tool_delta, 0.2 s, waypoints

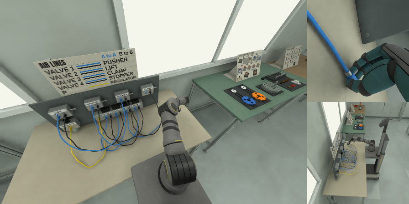R 159 745 671, 5 94 33, -89 -10 44, 9, tips 12 28 104, 20 50 105, 5 49 105. Base. Camera 759, 0 72 69, 100 0 0

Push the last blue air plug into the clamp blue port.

R496502489500500500491t503521492i498489496m500491496
